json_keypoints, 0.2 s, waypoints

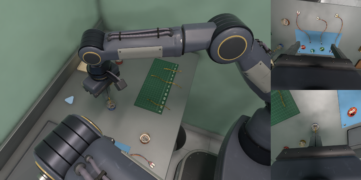R 623 -56 73, 0 0 -100, 28 96 0, 1. L 507 189 153, 0 0 -100, 0 100 0, 110. Camera 402 225 622, 20 -51 -83, -93 -37 0
{"right": {"points": [623.0, -56.3, 193.3, 619.9, -66.4, 73.3, 625.7, -46.6, 73.3]}, "left": {"points": [507.0, 189.0, 272.9, 506.8, 254.0, 152.9, 506.8, 124.0, 152.9]}}

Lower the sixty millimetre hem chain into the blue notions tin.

{"right": {"points": [621.0, -57.6, 172.5, 618.2, -67.2, 52.5, 623.8, -48.0, 52.5]}, "left": {"points": [506.9, 188.9, 272.8, 506.8, 253.9, 152.9, 506.8, 123.9, 152.8]}}
